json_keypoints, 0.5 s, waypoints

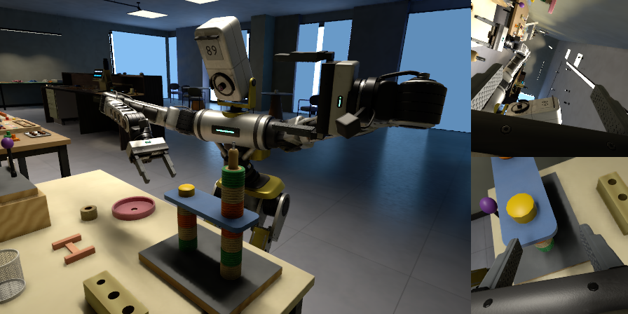R 395 -46 242, 25 73 -64, 94 -33 0, 72. L 479 343 499, -1 -100 2, 14 2 99, 110. Base. Camera 972 534 533, -83 -47 -28, -50 87 2
{"right": {"points": [364.0, -133.7, 318.2, 351.2, -31.3, 241.6, 437.9, -61.5, 241.8]}, "left": {"points": [480.6, 463.0, 496.7, 488.4, 344.2, 563.5, 470.6, 341.8, 434.7]}, "base": [0.0, 0.0, 0.000]}

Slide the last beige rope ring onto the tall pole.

{"right": {"points": [361.0, -320.9, 243.2, 344.1, -218.2, 166.1, 436.7, -249.7, 165.9]}, "left": {"points": [480.6, 462.8, 496.8, 488.3, 344.0, 563.5, 470.6, 341.6, 434.8]}}
